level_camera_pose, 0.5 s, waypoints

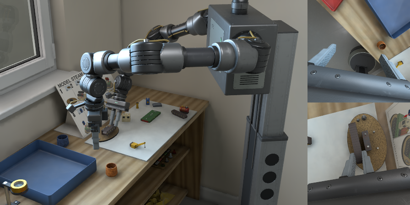R -201 978 1857, -22 88 -43, -89 -1 45, 17. L -209 758 1327, 0 100 0, -9 0 100, 110. Base. Camera 1034, 0 42 91, 100 0 0
R450744714478588457411499545017 L448689582500600500491500600110 B500500500

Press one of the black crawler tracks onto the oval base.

R450747714478588458411500545000
